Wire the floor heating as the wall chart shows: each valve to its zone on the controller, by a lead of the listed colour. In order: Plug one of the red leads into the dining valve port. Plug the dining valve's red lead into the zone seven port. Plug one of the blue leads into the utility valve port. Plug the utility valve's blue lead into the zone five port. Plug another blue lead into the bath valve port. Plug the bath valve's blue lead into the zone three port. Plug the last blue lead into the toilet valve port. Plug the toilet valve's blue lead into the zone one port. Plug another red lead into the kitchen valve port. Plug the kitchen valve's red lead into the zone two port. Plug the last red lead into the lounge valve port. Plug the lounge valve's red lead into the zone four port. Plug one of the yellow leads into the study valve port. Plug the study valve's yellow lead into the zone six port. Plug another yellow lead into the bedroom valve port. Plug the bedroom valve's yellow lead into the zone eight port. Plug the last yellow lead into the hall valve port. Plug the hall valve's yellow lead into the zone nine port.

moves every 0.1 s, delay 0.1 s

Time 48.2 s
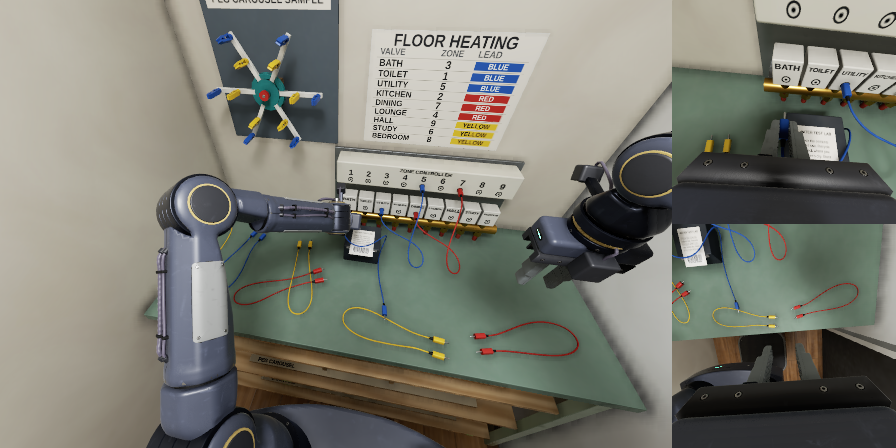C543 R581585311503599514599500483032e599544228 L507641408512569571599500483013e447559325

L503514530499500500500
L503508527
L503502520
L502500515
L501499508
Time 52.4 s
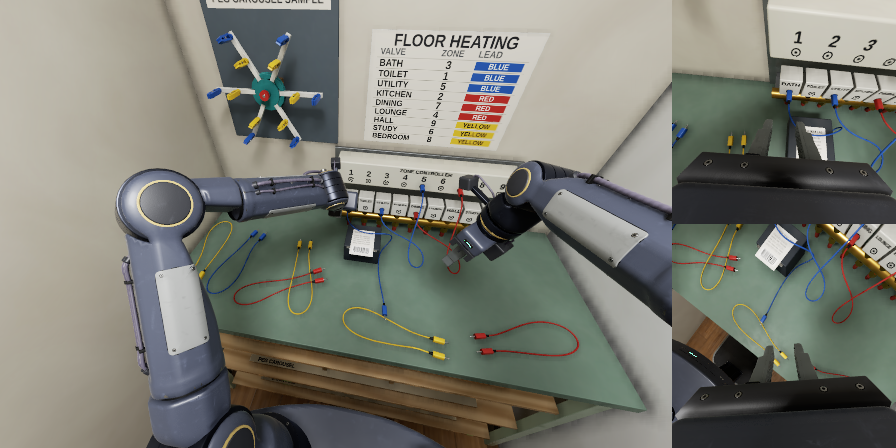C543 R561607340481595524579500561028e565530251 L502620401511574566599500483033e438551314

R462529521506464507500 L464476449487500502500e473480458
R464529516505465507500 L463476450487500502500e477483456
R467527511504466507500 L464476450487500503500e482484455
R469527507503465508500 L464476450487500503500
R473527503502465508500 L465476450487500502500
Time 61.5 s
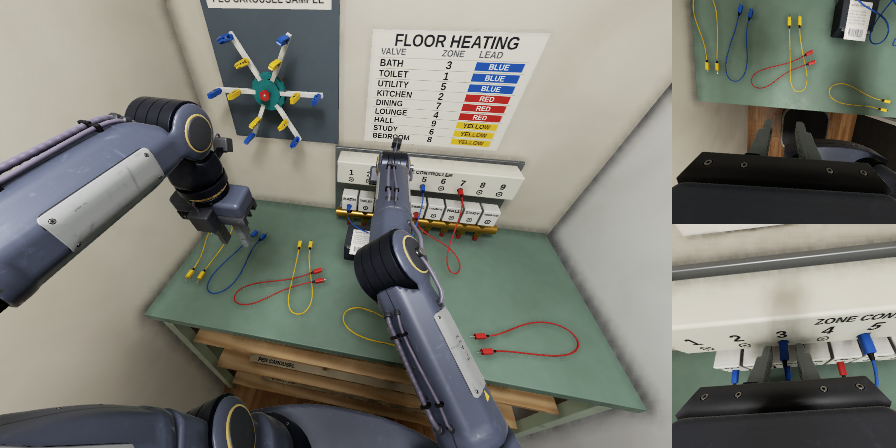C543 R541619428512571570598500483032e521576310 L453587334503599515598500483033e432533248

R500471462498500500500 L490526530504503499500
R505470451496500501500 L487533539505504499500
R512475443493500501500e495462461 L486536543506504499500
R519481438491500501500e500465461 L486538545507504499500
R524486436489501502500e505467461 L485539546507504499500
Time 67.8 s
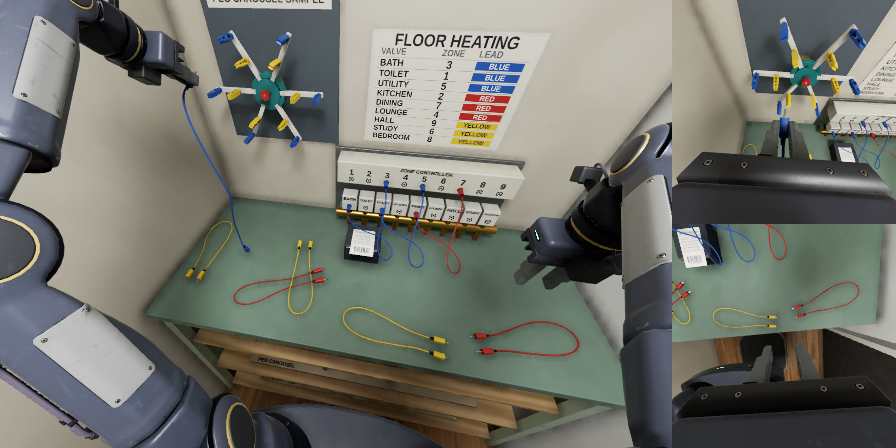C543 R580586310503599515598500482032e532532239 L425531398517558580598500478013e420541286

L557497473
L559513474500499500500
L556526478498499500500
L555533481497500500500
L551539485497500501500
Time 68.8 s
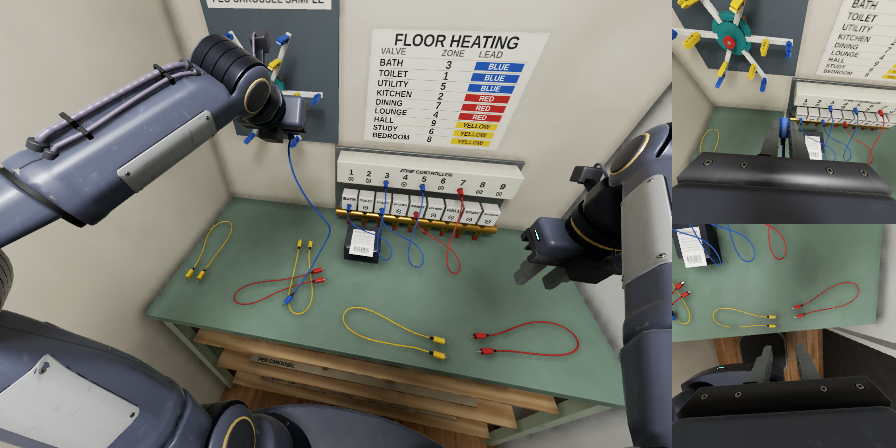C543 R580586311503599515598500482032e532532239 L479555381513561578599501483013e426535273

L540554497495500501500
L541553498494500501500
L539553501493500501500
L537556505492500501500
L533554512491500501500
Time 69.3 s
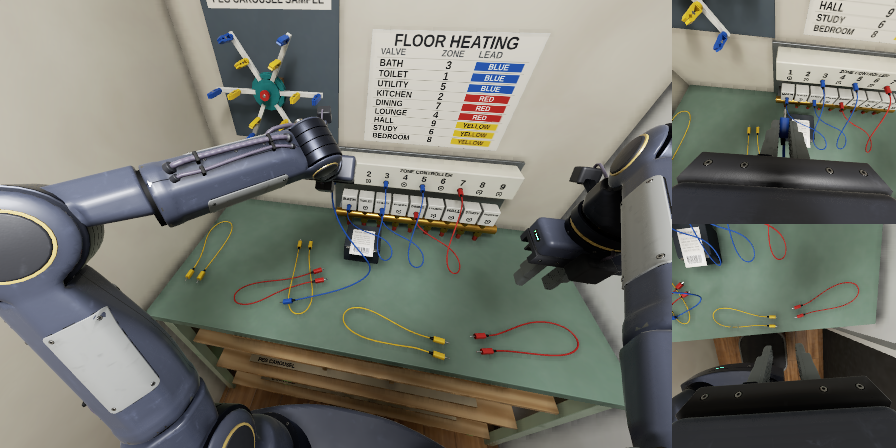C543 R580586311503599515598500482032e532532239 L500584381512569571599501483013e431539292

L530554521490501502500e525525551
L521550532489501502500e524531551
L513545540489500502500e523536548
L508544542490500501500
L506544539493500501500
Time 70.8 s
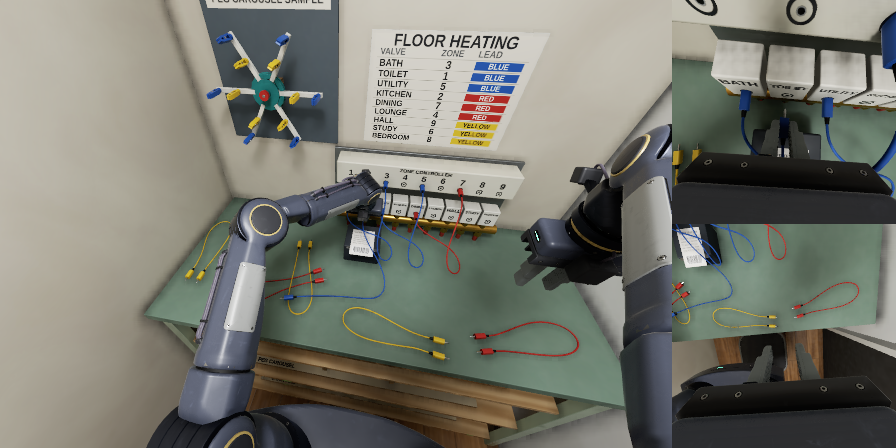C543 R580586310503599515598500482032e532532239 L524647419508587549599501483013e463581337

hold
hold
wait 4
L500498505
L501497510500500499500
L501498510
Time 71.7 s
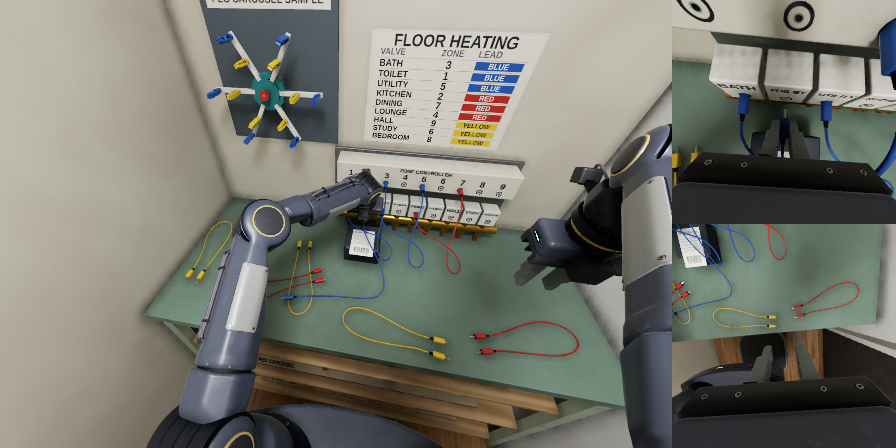C543 R580586310503599515598500482032e532532239 L524646421508587549598501483013e464583338

L501499508
L501498509
L501499510
L501500511
L501500511
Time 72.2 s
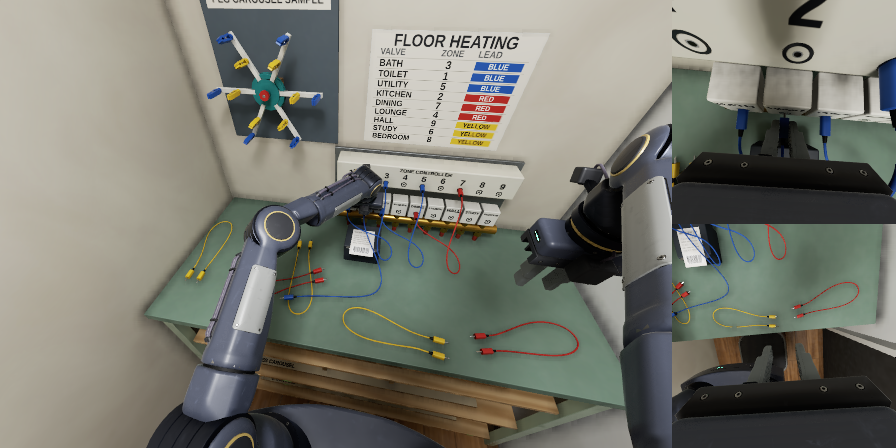C543 R580586310503599515598500482032e532532239 L525646426509587549598500482013e468587339

hold
hold
L499500502
L498500499
L498499498
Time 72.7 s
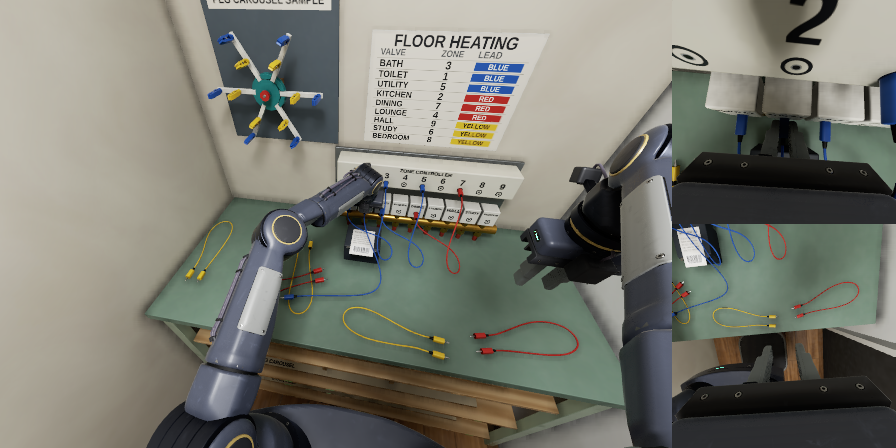C543 R580586311503599515598500482032e532532239 L526646428509587548598500483013e470589339

hold
L499499498
hold
L499499498500500500520
hold
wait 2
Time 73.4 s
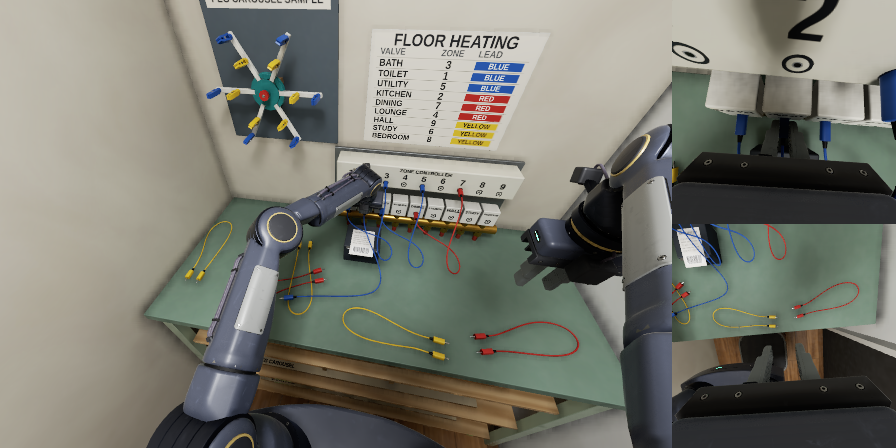C543 R580586310503599515598500482032e532532238 L525646427509586549598499482013e469588339

hold
hold
L500498498500500500487
L499487491
L497472484
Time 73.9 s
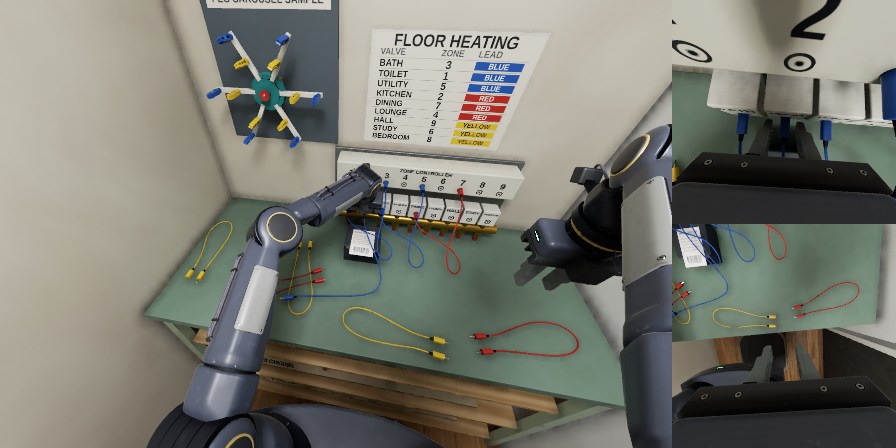C543 R580586310503599515598500482032e532532239 L525646427509587549598499482033e469587339

L495459477
L493454472500498500500e482467487
L485456470501491500500
L476463470502483500500
L466483474503474500500
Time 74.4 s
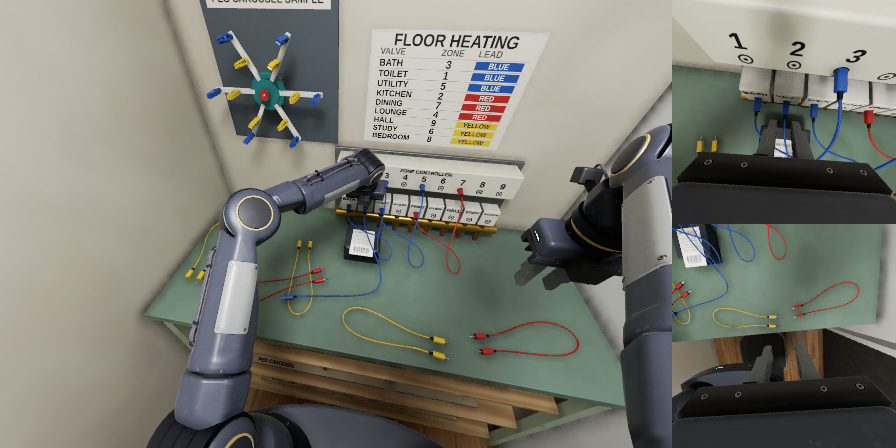C543 R580586310503599514598500482032e532532239 L521626415506586551599500488020e460571332

L459502478504467501500
L455513478504464501500e497485489
L453515473505463502500e498488491
L453515466505463503500e500490491
L456515461504463503500
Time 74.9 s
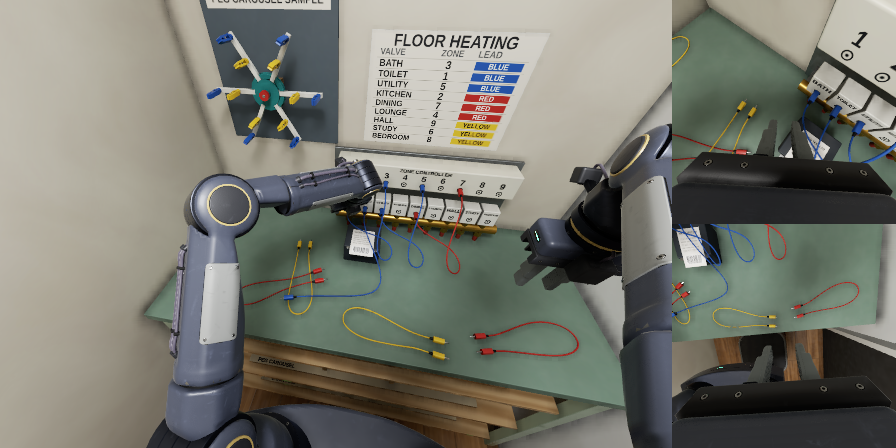C543 R580586310503599514598500482032e532532239 L500627402475582552590499544020e456559324

L457516455503463504500
L461516450502463504500
L465516443502463505500
L469517441502464505500e502499500
L473523441501465505500
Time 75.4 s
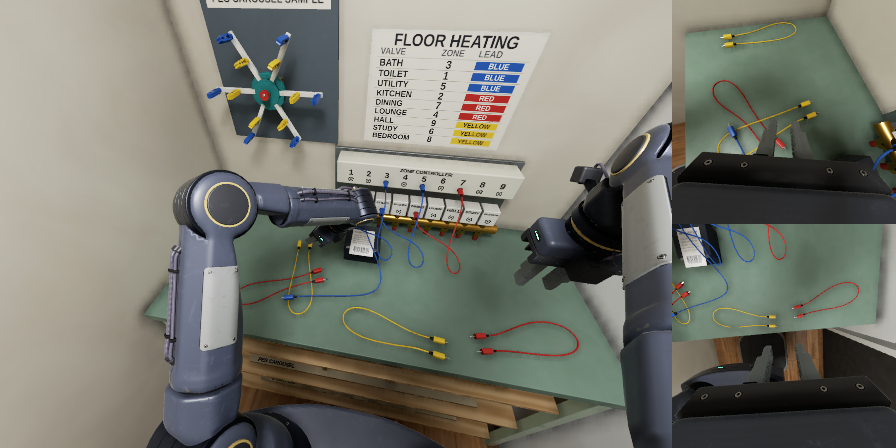C543 R580586310503599515598500482032e532532239 L479635378442576528543499590020e457554320

L477531447500469504500
L481539460499476503500
L484544477499483502500
L487542489499489501500e503524519
L490535494499493501500e501522516
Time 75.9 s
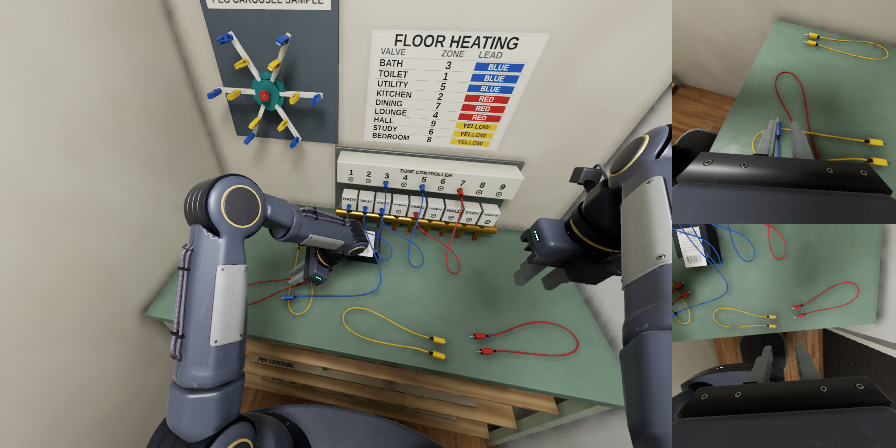C543 R580586310503599515598500482032e532532239 L467652355430571497496499600020e459559324

L495518497
L498506498
L500500499
hold
L500501499
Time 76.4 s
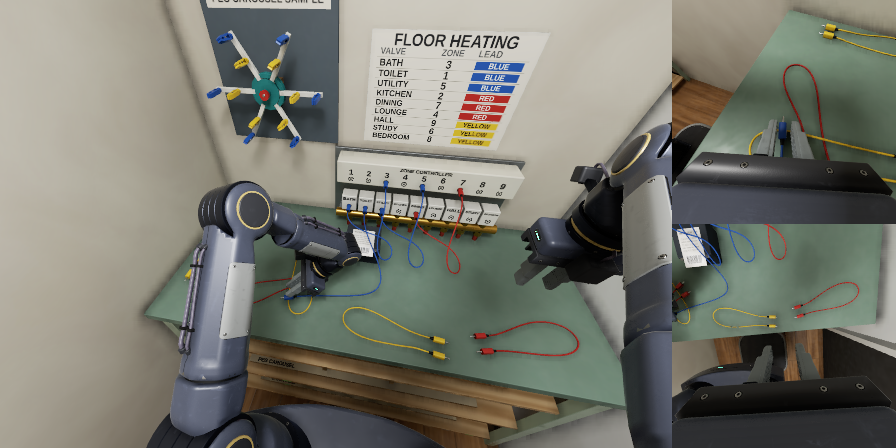C543 R580586310503599515598500482032e532532239 L464662354430571492490500599020e459565329

L498509499500499500500
L495518498500497501500
L496521498
L498518499501499500481
L500510499
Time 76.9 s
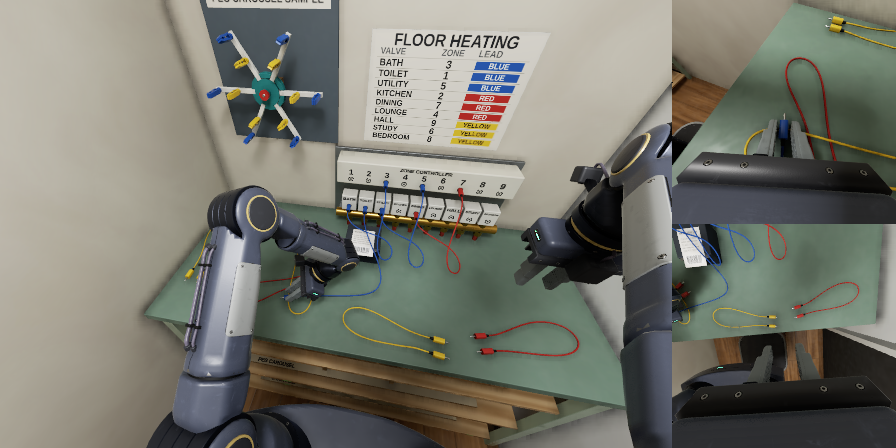C543 R580586310503599515598500482032e532532239 L463669353429570490487500599020e461569331

L500504499
hold
L500497500500501500500
L503486502500505500500
L506473506500511500500
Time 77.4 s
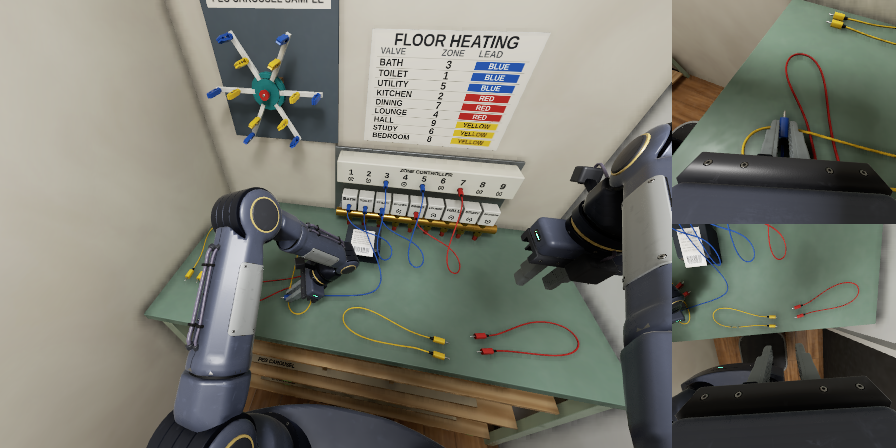C543 R580586310503599515598500482032e532532239 L463670354429570492488500599013e461570332

L508462518500519500500e494478486
L508458532500526500500
L508460545500530500500
L511465552500533500500
L515468554500534500500
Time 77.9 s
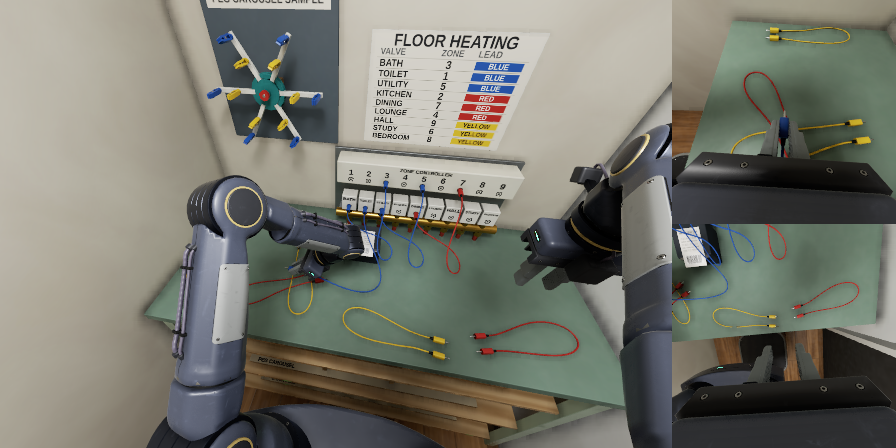C543 R580586310503599515598500482032e532532239 L467651370432571521530500595013e458559325

L520471552501535500500
L525472550501535499500e486494494
L530471547501536499500e485495496
L533470542501535500500e486496496
L537471536500535500500
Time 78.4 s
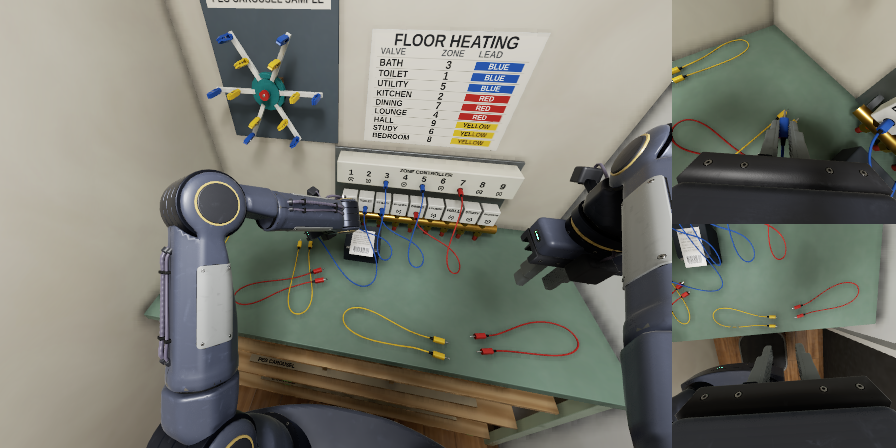C543 R580586310503599515598500482032e532532239 L480636396458571557581500559013e452555321

L540471531500535499500
L541472525500535499500
L542473522500534499500
L540477520500530499500
L531487523501522499500
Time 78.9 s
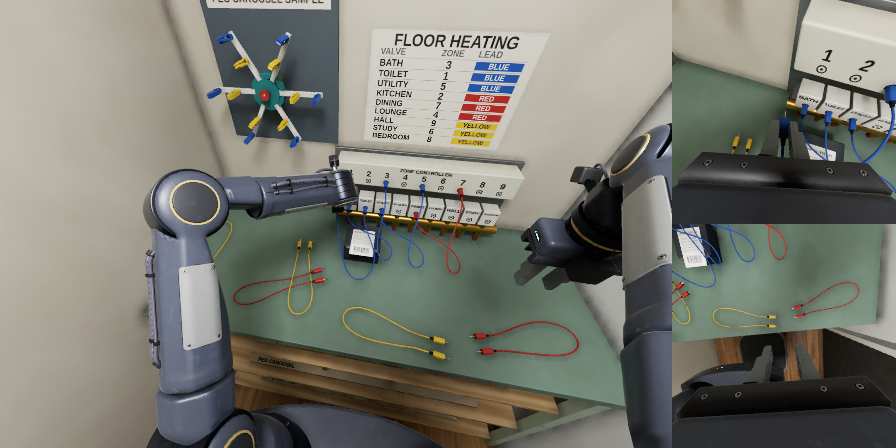C543 R580586310503599515598500482032e532532239 L501621412499571570600500501013e447554320

L521497527501514499500
L513503528
L508505525500502500500
L504503519
L502500513
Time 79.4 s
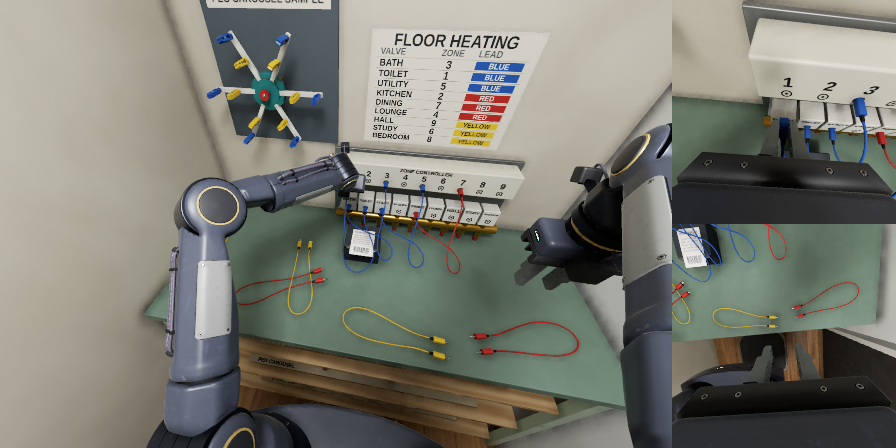C543 R580586310503599515598500482032e532532239 L510621425512571570599500483013e449563328

L501499506
hold
hold
hold
L501497503
L502496507
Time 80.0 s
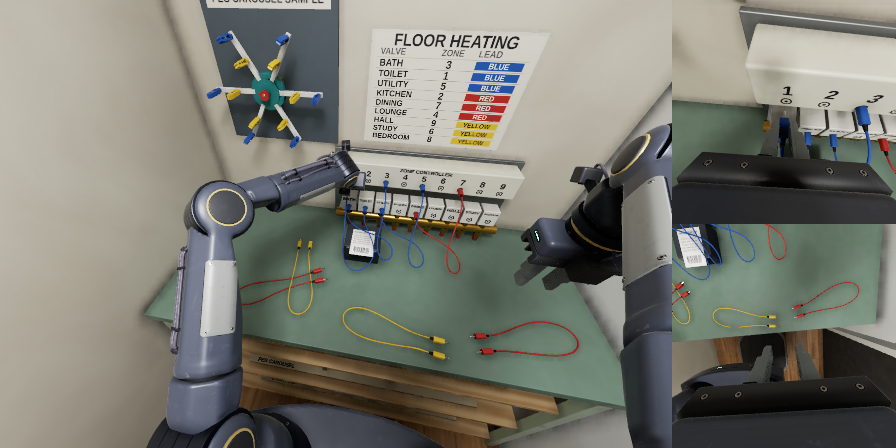C543 R580586310503599515598500482032e532532239 L510621428512571570599500483013e451566330

L502497509
L502499508
L502499508
L502499509
L502499510
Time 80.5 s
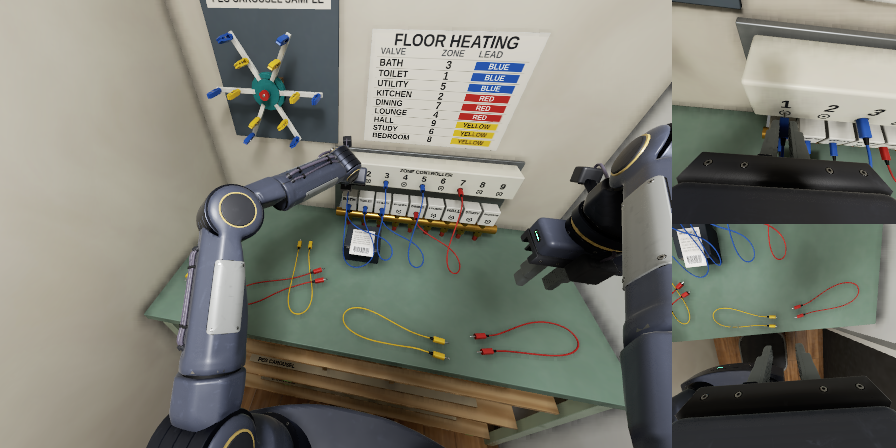C543 R580586310503599515598500482032e532532239 L511620433512571570599500483013e454570332

L502500510
L501500508501501499500
hold
L500500500e496502501
L499500496
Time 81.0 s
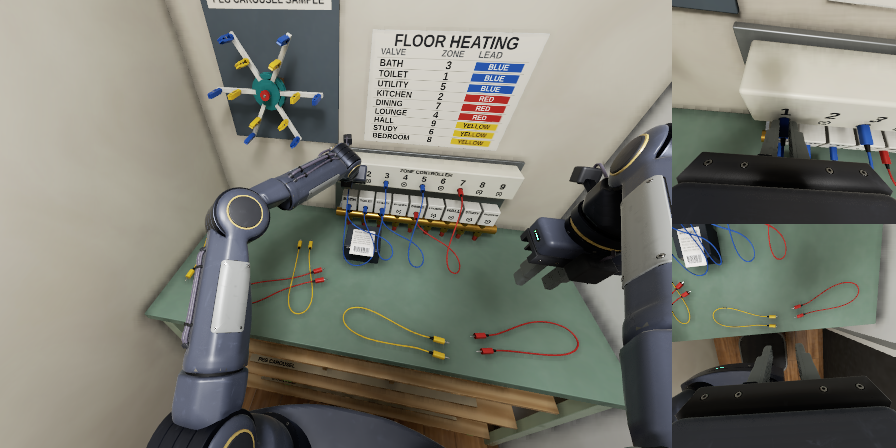C543 R580586311503599515598500482032e532532239 L512620436513571569598500482013e456573334

hold
hold
hold
hold
L500499496499500500519
hold
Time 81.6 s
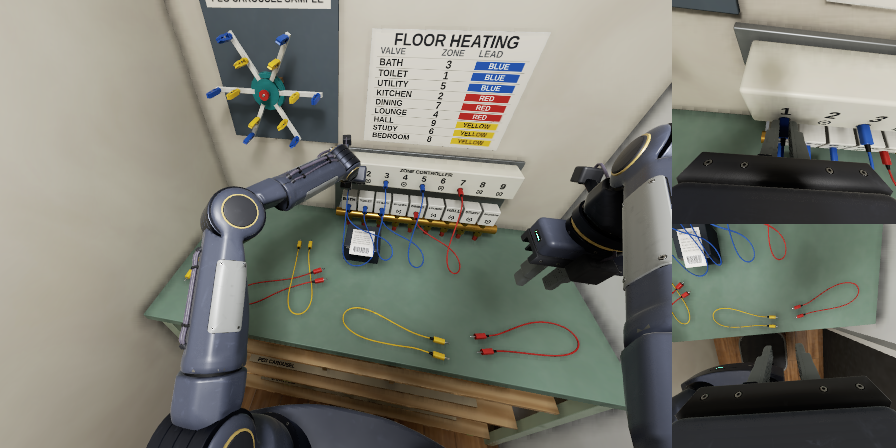C543 R580586310503599515598500482032e532532238 L511620435513570570598499482013e454572333

hold
hold
hold
hold
L499499498
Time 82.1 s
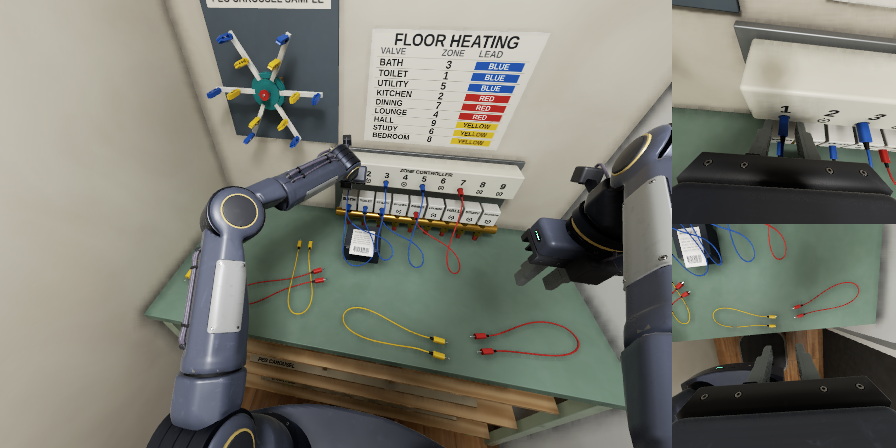C543 R580586310503599515598500482032e532532239 L512620434513571570598499482032e454571333

L498490489
L495481478501501500500
L491481463501508500500
L486492453500516500500
L481513450499523500500e444486478
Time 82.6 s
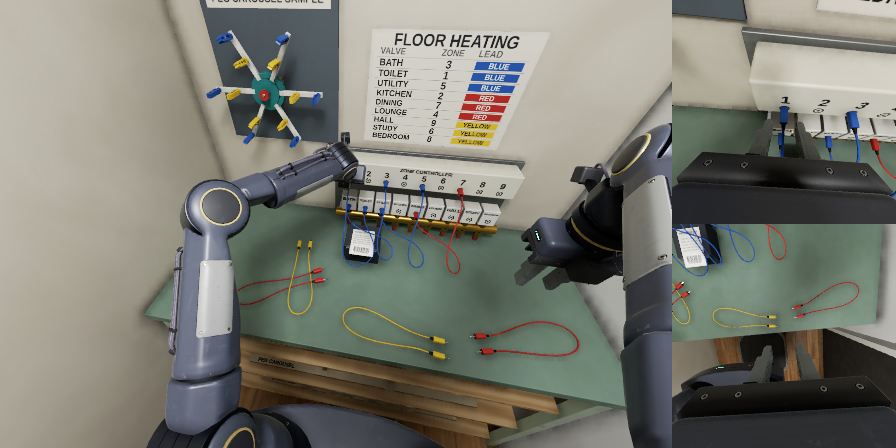C543 R580586310503599515598500482032e532532239 L510614426516570569598500478032e447564328

L480533451499529500500e439502484
L478543452500531500500e438516488
L478542451500531500500
L476540449500530500500
L475537450500528499500
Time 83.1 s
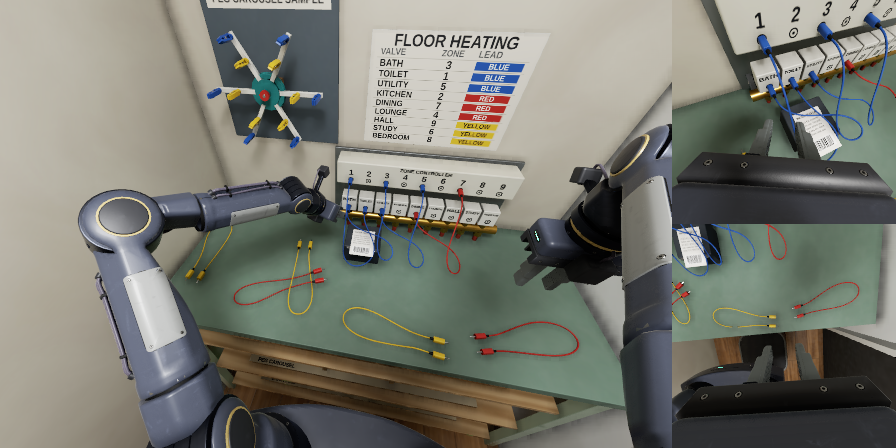C543 R580586310503599514598500482032e532532239 L499630400546571554576500435032e417565318

L474535451500526499500
L473535452500525500500e449558482
L475536455500524500500
L479537461500522499500
L490536475500517499500
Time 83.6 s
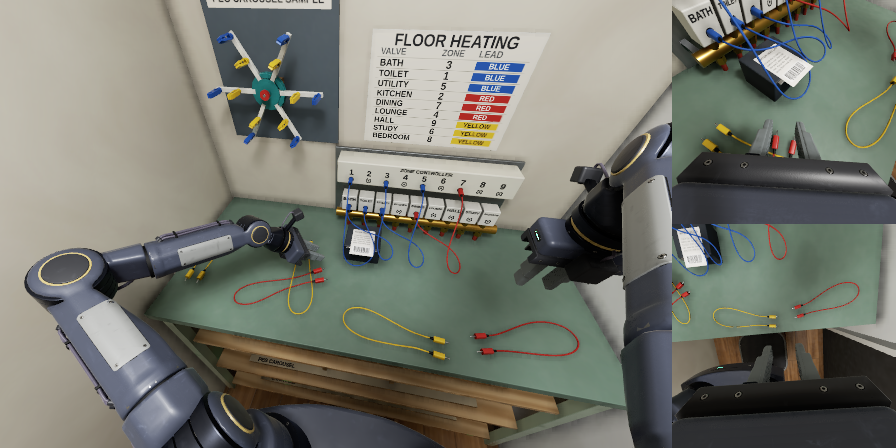C543 R580586310503599515598500482032e532532239 L486649375565571527538500408032e390590309

L500532489499511500500
L504519497
hold
hold
hold
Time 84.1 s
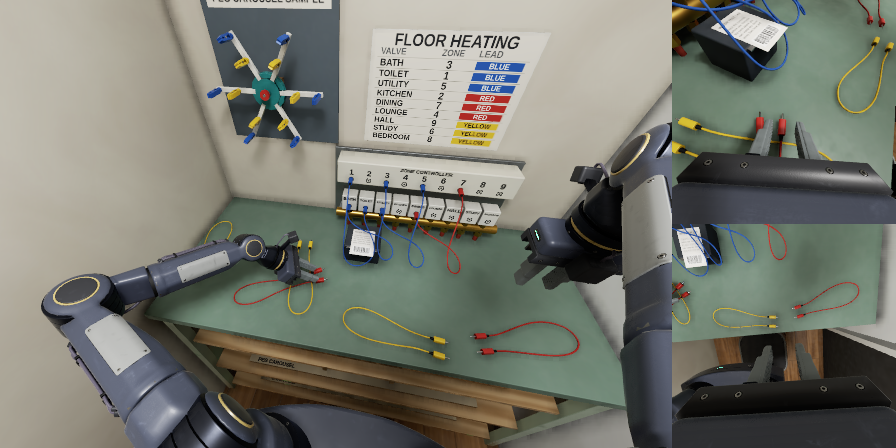C543 R580586310503599515598500482032e532532239 L484662368569570515522499402032e386603308

L506509501501500500500
L511519502
L510523502
L505521501500500501468
L501512499
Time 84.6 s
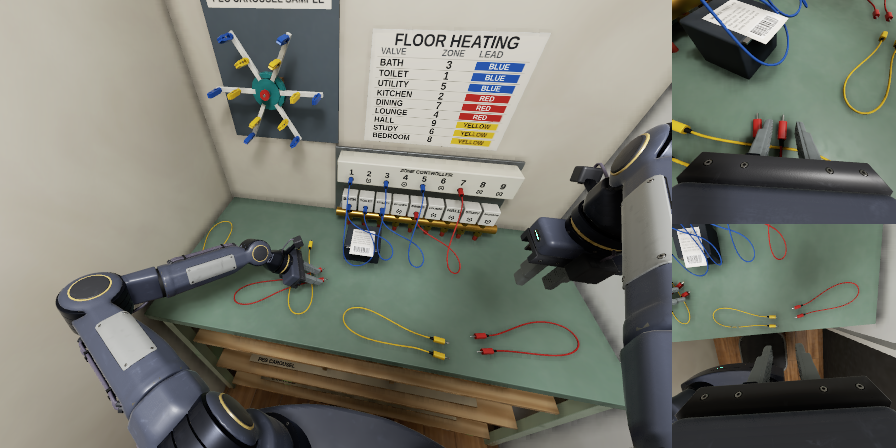C543 R580586310503599515598500482032e532532239 L487668369569570515522500402032e388607312

L500503499
hold
hold
hold
L502499499
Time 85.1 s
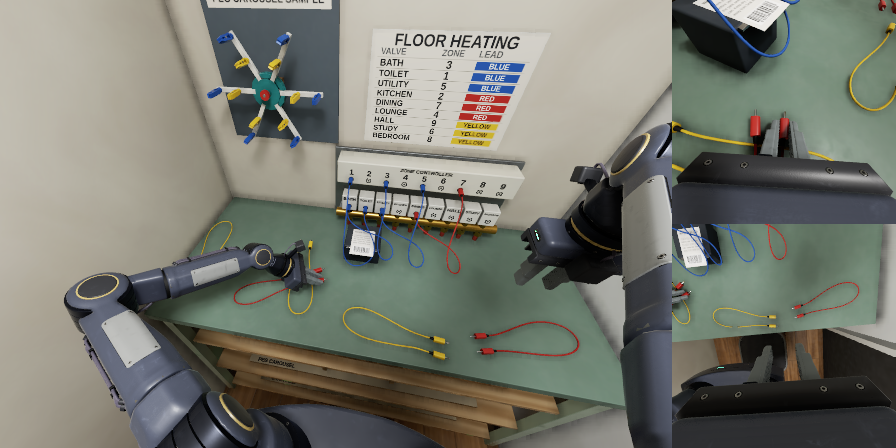C543 R580586310503599515598500482032e532532239 L487672369569571515521500402013e389608313

L513495495500499500500e503497504
L525490491500498500500e512487512
L538489488500495500500
L543491487501492500500
L535494489501493500500
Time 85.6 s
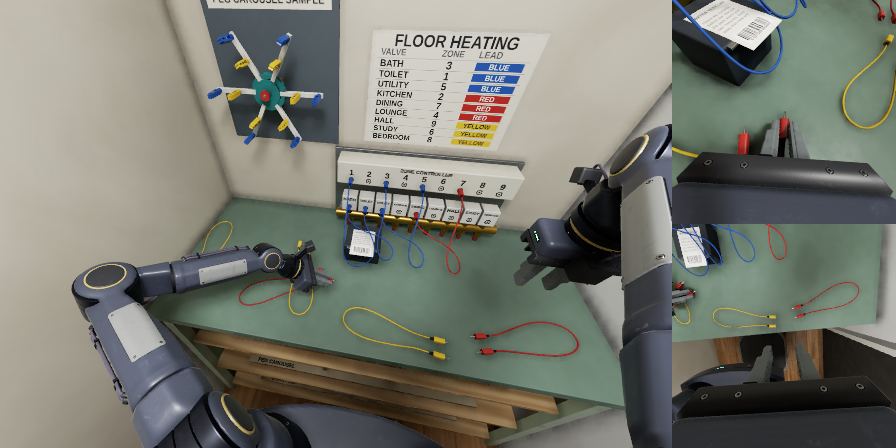C543 R580586310503599515598500482032e532532239 L497669367568571518525500403013e394602317

L523495492500495500500
L517496494499496500500
L517496494500496500500
L518499493500497500500
L518498492500497500500
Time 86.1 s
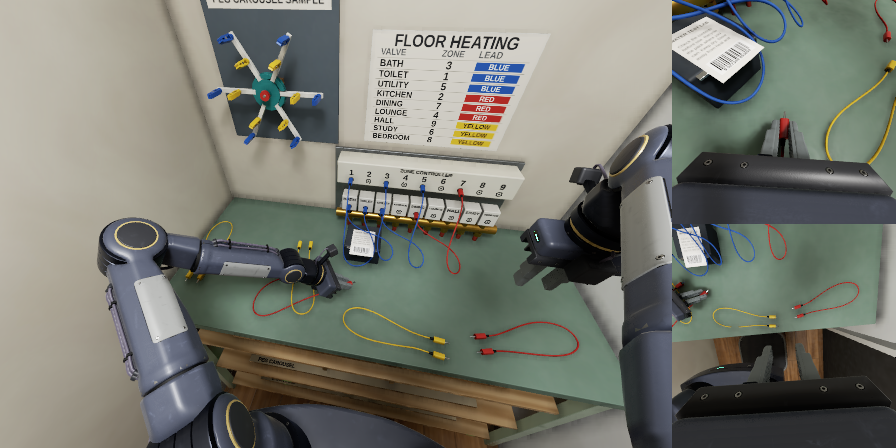C543 R580586310503599515598500482032e532532239 L510667363566571525535500406013e412581325

L517495495499495500500
L517491499500494500500
L517493500501494501500
L517493500501494501500
L517494499500494500500
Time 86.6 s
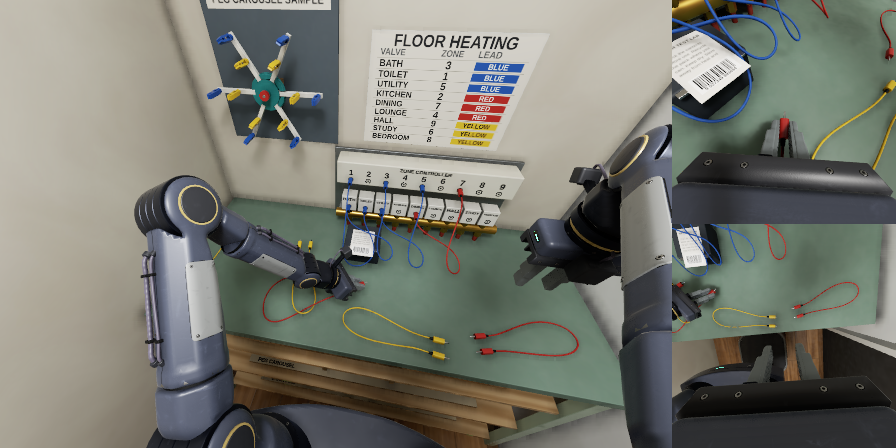C543 R580586310503599515598500482032e532532239 L520665361564571530543500410013e443558323

L522490503500490500500
L531481513500483500500
L537472524501477501500
L533467535501474501500
L530462542500472500500
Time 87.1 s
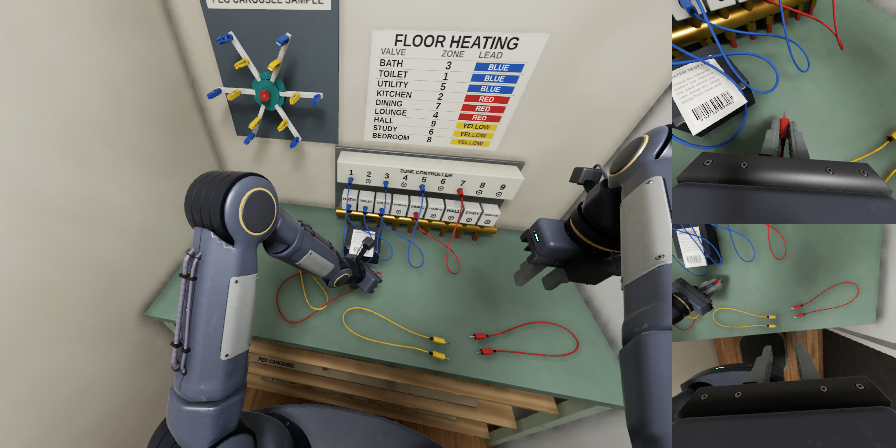C543 R580586310503599514598500482032e532532239 L533657367555571545563500423013e470549313

L525461545500471500500
L523462546501471500500
L523465546501472500500
L520475544501476500500e547535492
L517492541501482500500
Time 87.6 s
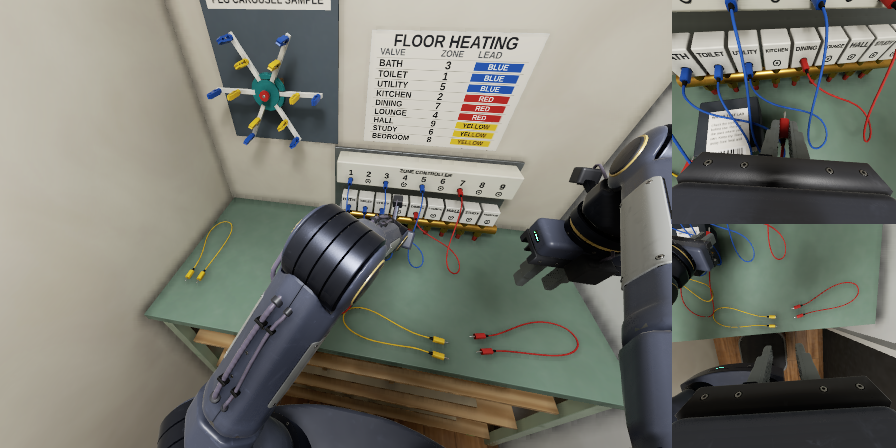C543 R580586310503599515598500482032e532532239 L546638391526571566593500464013e502553294

L510509535501488500500
L506520527
L503524521
L502523519500500500500
L501516518
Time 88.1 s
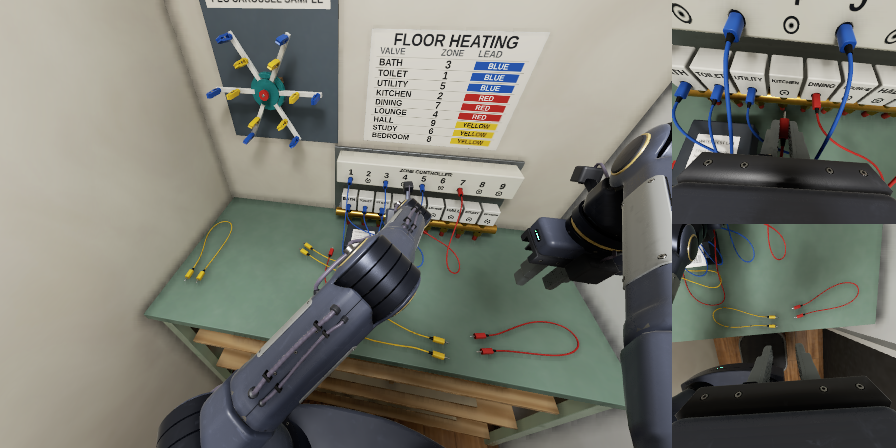C543 R580586310503599515598500482032e532532239 L553642408512570570598500482013e513571302

L501507515
L501501510
L500499505
hold
hold
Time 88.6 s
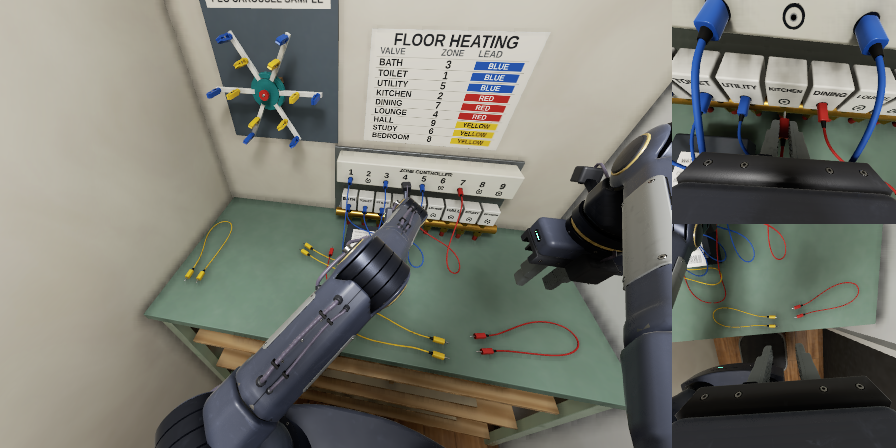C543 R580586310503599515598500482032e532532239 L554646415512570570598500482013e513578309

L499497503
L499495508500499499500
L500496510
L501498509
L501499509
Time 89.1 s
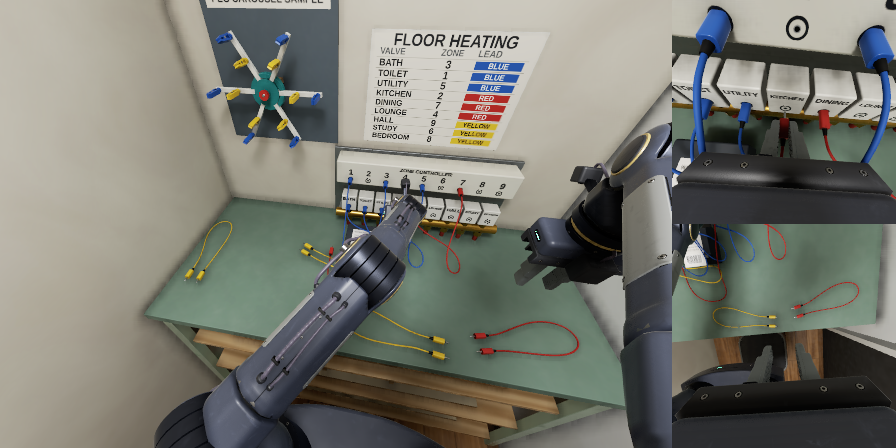C543 R580586310503599515598500482032e532532239 L554645418512570570599500483013e512580311

L501499509
L501499510
L501499510
L500499509
L500499505
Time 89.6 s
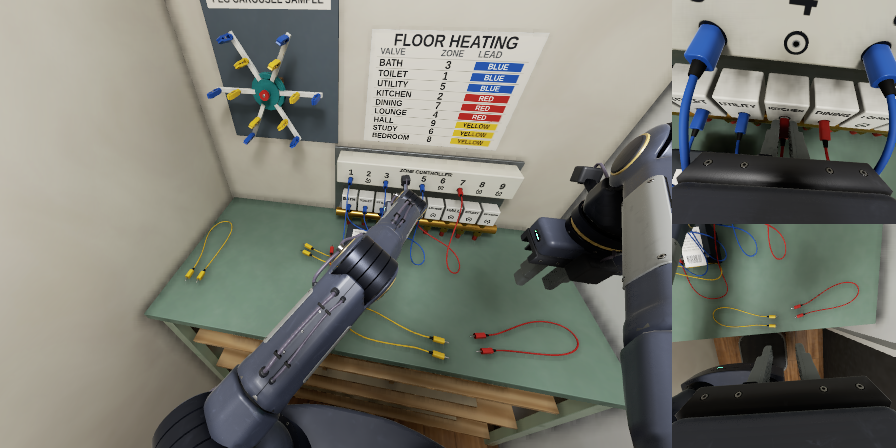C543 R580586310503599515598500482032e532532239 L555645423512571569599500483013e511584316

L499499501
L499499498
L498499497
hold
hold
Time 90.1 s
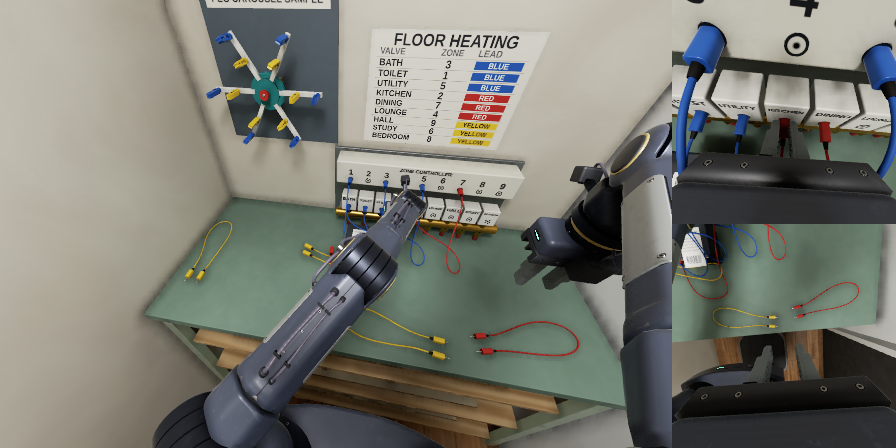C543 R580586310503599514598500482032e532532239 L555645422513570570599499483013e511583315

L499499497500500500520
hold
hold
hold
hold
hold
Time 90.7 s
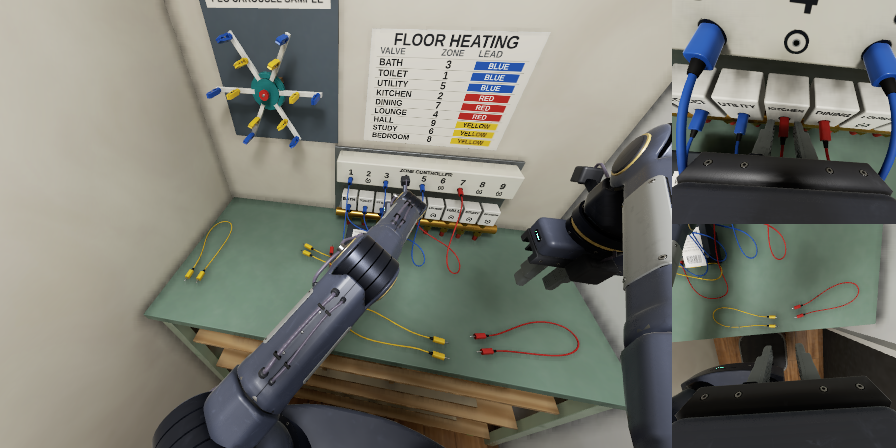C543 R580586310503599515598500482032e532532239 L555645422513570570599499483033e511583314

L498497498
L497489490
L496478479
L494468469
L491464463
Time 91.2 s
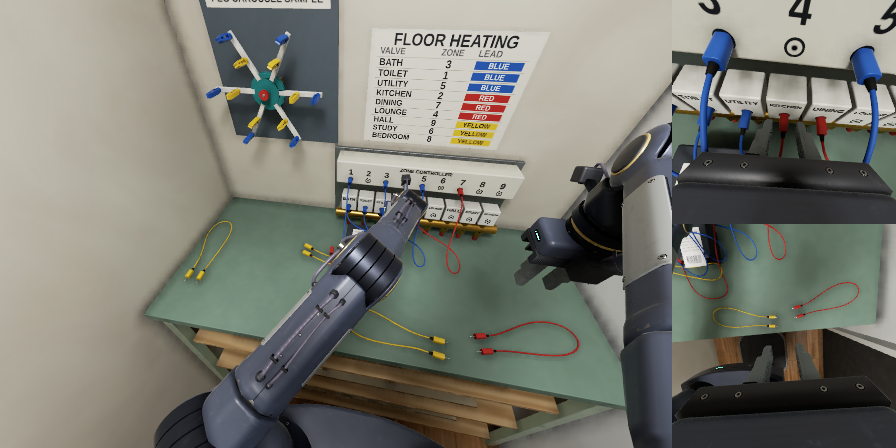C543 R580586310503599514598500482032e532532239 L554641418513570570599499483033e511577310

L482465461499499501500
L472472463498499501500
L456487470497498501500
L443503479496497501500
L437514487495496501500
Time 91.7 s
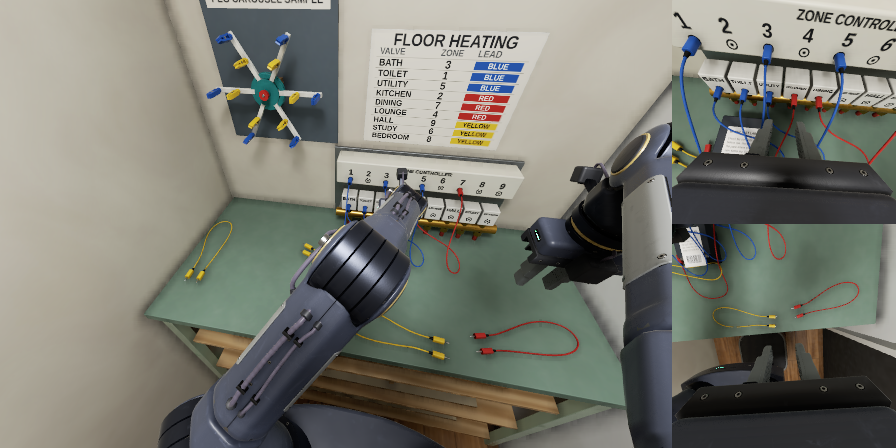C543 R580586310502599514598500482032e532532239 L542626400511572569599500484033e505555293

L435518491495496501500
L435521492495497501500
L439523492496497500500
L445528495496497500500
L453534499496497501500
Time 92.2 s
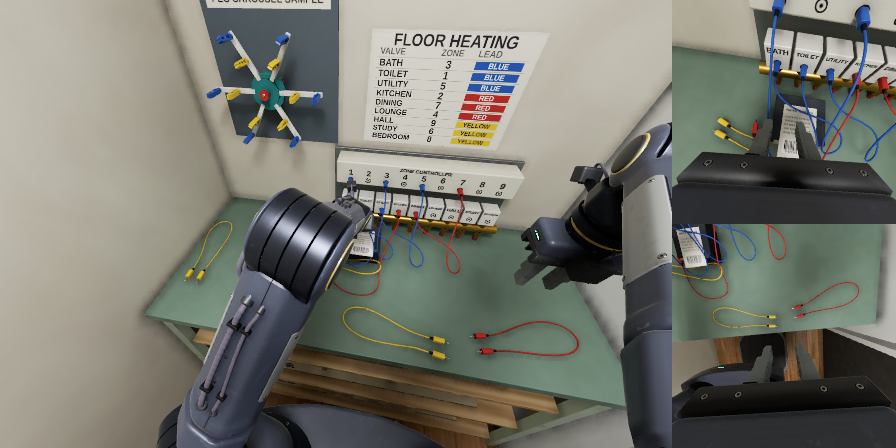C543 R580586310503599515598500482032e532532239 L509636394507577564599499490033e489545295

L469541505497498501500
L484545508
L495541509
L499532508
L500517505500499500500
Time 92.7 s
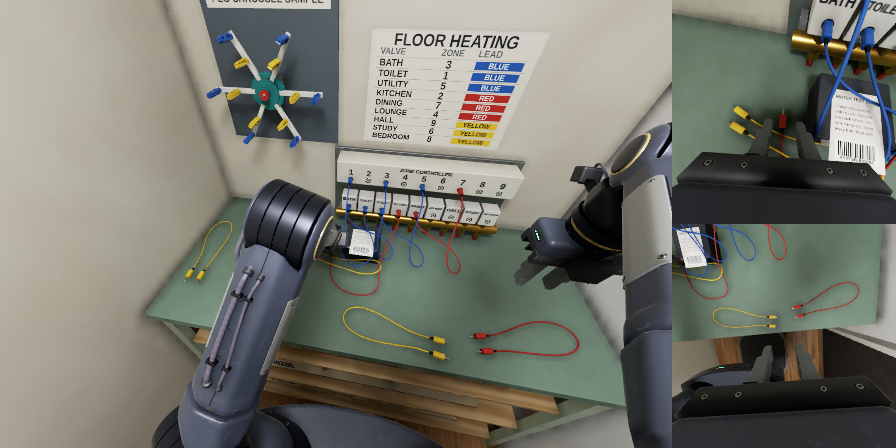C543 R580586310503599515598500482032e532532239 L495657397505580560600500492033e486553309

L500506501
hold
hold
L501508505500500500493
L503517510499499500500
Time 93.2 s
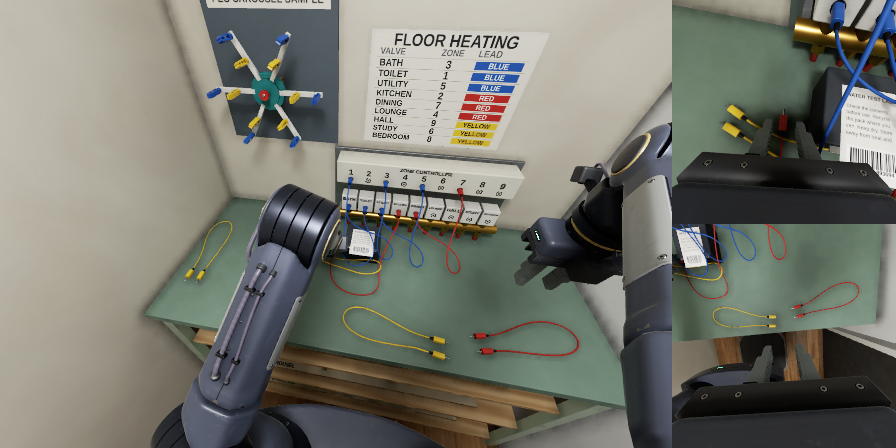C543 R580586310503599515598500482032e532532239 L495662398504580560600500493033e488556312

L502521509
L501519504
L500511500501500499475
hold
hold
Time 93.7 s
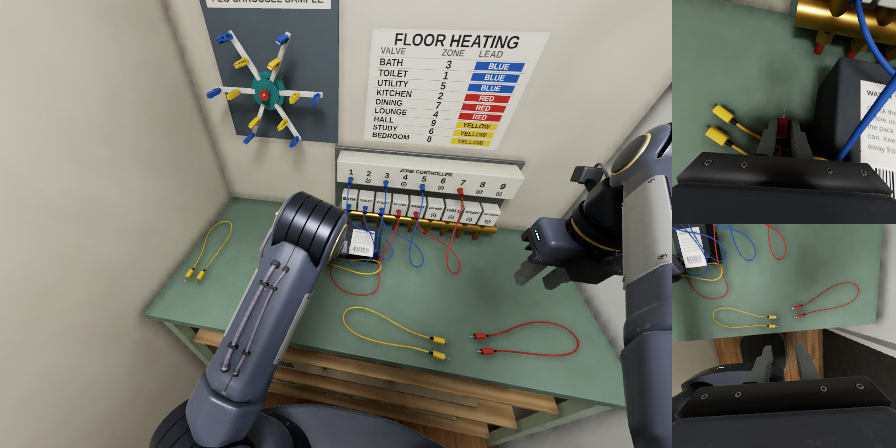C543 R580586310503599515598500482032e532532239 L496671402504580560600500494013e490563317

L499497499501500500500
L499487498508500500500
L500473497516500499500
L501461495523501499500
L500452495528500498500
